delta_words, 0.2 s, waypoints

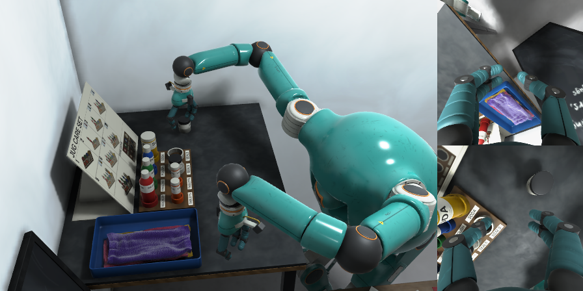R -161 998 1435, -10 99 8, 66 0 75, 63, tips 0 -41 145, 12 40 146, -12 39 146. L 11 946 791, -1 100 0, -56 0 -83, 24, tips 0 21 145, 12 -20 146, -12 -21 146. Base. Camera 1110, -2 61 79, 100 3 0

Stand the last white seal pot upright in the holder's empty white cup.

R right 2 down 2 away 36 ccw 1 open 1t500501500i500500500m500500500 L right 0 open 1t500501500i500500500m500499501 B500500500
